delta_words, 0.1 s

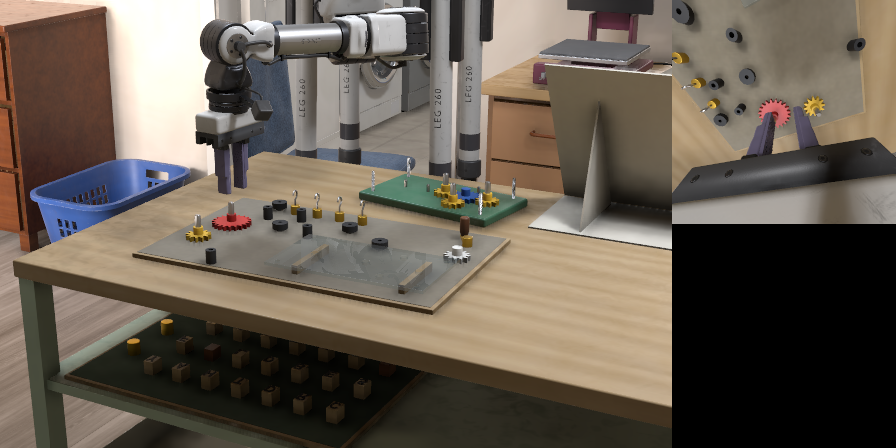R -168 512 1701, 0 100 0, -58 0 -81, 28. Base. Camera 604, 0 32 95, 100 1 0

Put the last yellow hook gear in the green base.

R left 46 down 6 near 23 tipaway 0
